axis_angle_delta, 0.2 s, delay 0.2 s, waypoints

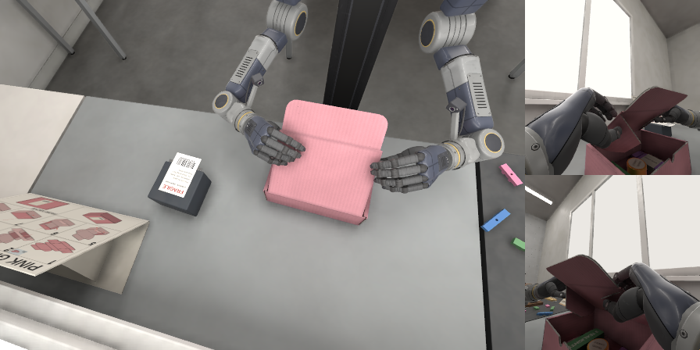R 443 -84 152, 21 92 -33, 61 14 78, 6, tips 17 32 123, 25 54 124, 7 52 124, -8 50 117, -24 50 108. L 441 89 152, 24 -92 -33, -63 11 -77, 20, tips 15 -29 124, 19 -63 124, 5 -64 125, -12 -64 121, -28 -64 109. Base. Camera 713 -27 682, -34 -21 -92, -28 95 -11

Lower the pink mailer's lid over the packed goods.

right position: -0.1 0.2 -0.4; rotation: 0.09 0.99 -0.06 0.9; gripper: 0.0; thumb: 0.0 2.4 -1.0; index: 0.0 -0.2 -0.1; middle: -0.1 -1.1 -0.6; ring: -0.2 -1.3 -0.7; little: 0.0 0.0 0.1
left position: 1.1 3.4 2.0; rotation: 0.74 0.58 0.34 15.2; gripper: 2.1; thumb: 0.0 0.1 0.0; index: 0.2 -0.1 0.1; middle: -0.1 -0.1 0.0; ring: 0.0 -0.1 0.0; little: 0.0 -0.3 0.0
base: 0.0 0.0 0.0
